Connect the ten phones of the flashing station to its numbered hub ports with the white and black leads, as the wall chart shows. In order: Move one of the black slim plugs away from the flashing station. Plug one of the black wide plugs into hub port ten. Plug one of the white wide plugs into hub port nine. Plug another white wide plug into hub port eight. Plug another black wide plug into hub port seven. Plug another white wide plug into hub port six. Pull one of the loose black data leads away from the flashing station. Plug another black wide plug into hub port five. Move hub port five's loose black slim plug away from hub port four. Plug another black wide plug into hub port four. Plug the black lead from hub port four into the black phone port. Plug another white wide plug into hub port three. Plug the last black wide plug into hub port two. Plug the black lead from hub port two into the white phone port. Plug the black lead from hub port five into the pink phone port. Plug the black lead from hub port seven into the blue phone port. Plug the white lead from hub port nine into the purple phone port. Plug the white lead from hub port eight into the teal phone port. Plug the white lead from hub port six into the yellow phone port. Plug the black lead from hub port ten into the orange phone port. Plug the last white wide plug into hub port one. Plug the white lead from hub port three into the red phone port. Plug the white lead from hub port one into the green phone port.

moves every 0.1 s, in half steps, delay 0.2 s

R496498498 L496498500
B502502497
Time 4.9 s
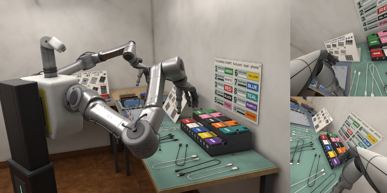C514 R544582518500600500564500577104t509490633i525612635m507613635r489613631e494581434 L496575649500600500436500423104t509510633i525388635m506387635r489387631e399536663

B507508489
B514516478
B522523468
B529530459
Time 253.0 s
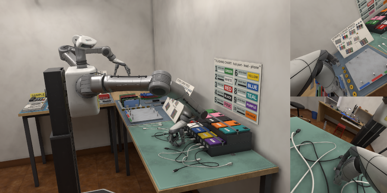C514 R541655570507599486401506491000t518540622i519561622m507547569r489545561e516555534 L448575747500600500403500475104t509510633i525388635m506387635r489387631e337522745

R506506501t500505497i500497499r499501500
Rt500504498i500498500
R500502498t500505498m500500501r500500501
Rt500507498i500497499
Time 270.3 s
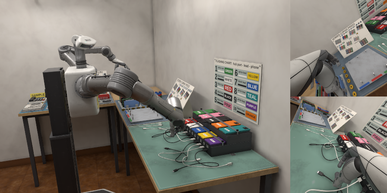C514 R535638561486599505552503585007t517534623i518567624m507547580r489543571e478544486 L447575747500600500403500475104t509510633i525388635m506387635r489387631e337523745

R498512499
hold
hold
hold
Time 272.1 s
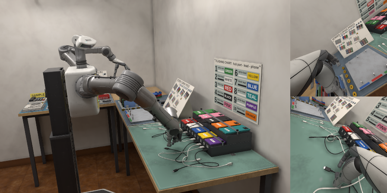C514 R531652563484599501557509582007t517534623i518567624m507547580r489543571e483547490 L448575747500600500403500475104t509510633i525388635m506387635r489387631e337523745

hold
R498502499
hold
hold
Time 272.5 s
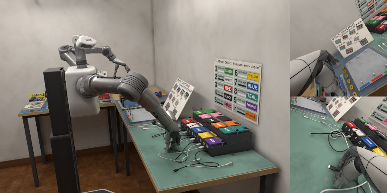C514 R529657565482598498557512582006t517534623i519567623m507547580r489543571e487549492 L448575747500600500403500475104t509510633i525388635m506387635r489387631e337523745

Rt500502500i499499501
Rt501505500i500496501
Rt501505500
Rt501506500i501496501
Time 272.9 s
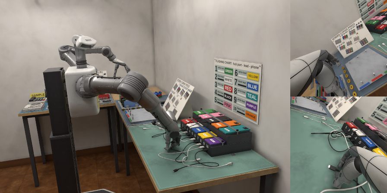C514 R529657565482598498556512582006t517535623i519566623m507547580r489543571e487549492 L448575747500600500403500475104t509510633i525388635m506387635r489387631e337523745

Rt501505500i501495500
Rt501505500
Rt501505500i500496500
Rt501503499i500499500
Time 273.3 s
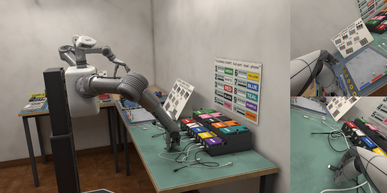C514 R529657565482598498557512582000t518541623i520560624m507547580r489543571e487549492 L448575747500600500403500475104t509510633i525388635m506387635r489387631e337523745

Rt501506498i501495498m500500498r500500498
Rt501507497i501494497m500500497r500500497
R498498499t501506498m500500496r500500497
R498490499i500495498m500500496r500500497
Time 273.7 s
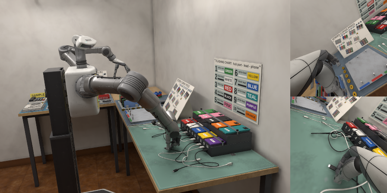C514 R529657565482598498556512582000t518543623i520559624m507547580r489543571e487549492 L448575747500600500403500475104t509510633i525388635m506387635r489387631e337523745

R498478500r500501497
R498460500t501506498i501495498m500500497
R498444500498496500500t501507497i501494497m500500497r500501497
R500426502498488500500t501508497i501493497m500500497r500501497
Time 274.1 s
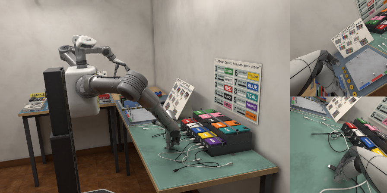C514 R529656564482598498557512582000t519544623i519558624m507547575r489543567e486548492 L448575747500600500403500475104t509510633i525388635m506387635r489387631e337523745

R503420505500472502500t501509496i501492496m500500497
R507444511500446502500t501509496m500500497r500501498
R510478514500424502500
R512494518500414500500t501509496m500501498r500501498e555524540
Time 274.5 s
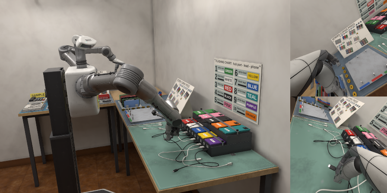C514 R529641565482598496548512587000t519544623i519558624m507547572r489545563e482541490 L448575747500600500403500475104t509510633i525388635m506387635r489387631e337523745

R513496520500412500500
R510496518500412502500
R508496517500412502500
R508496517500412500500
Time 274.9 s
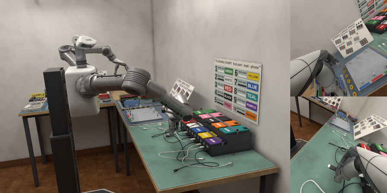C514 R532638568488598486490512599000t519544623i519558624m507548569r489546561e492545497 L448575747500600500403500475104t509510633i525388635m506387635r489387631e337523745

R508496517500410500500
R510496516498410500500e553506574
R510496518498412500500e550496579
R508496517498412500500e542498572
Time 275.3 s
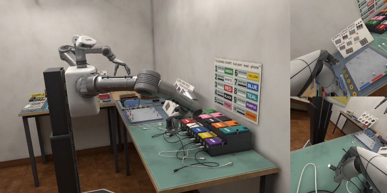C514 R534638571497598483437511577000t519544623i519558624m507548569r489546561e503549510 L448575747500600500403500475104t509510633i525388635m506387635r489387631e337523745

R508496515498412500500e534496566
R510496514498410500500
R510496514498412499500
R509496512498412499500
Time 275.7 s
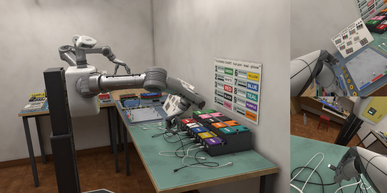C514 R537637575509599486402511514000t519544623i519558624m507548569r489546561e511548524 L448575747500600500403500475104t509510633i525388635m506387635r489387631e337523745

R511496512498410500500
R511496512498410500500
R511496512498412499500e508476535
R511496512498412499500e505474528
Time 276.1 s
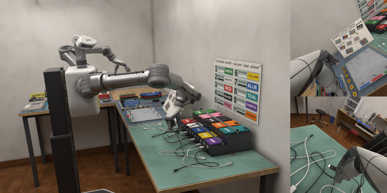C514 R540636578516598493410512457000t519544623i519558624m507548569r489546561e515545534 L448575747500600500403500475104t509510633i525388635m506387635r489387631e337523745

R513496511500412498500e500472516
R513498513500412500500
R517498512500414500500
R536512514500430498500
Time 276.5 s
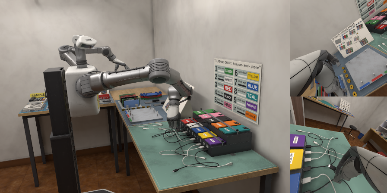C514 R543636581517598505463511408000t519544623i519558624m507548569r489546561e516540538 L448575747500600500403500475104t509510633i525388635m506387635r489387631e337523745

R556524518500450498500
R553528516500474500500
R540522511501490498500
R521510503501498498500
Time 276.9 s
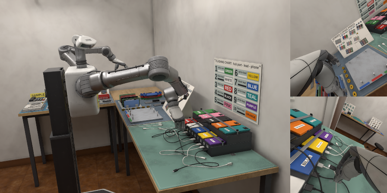C514 R551638585512599512514511402000t519544623i519558624m507548569r489546561e516539540 L448575747500600500403500475104t509510633i525388635m506387635r489387631e337523745

R504502499
Rt501508497i501493497m500501499r500501499
Rt501506498i501495498
Rt501505498i501496498m500500501r500500501
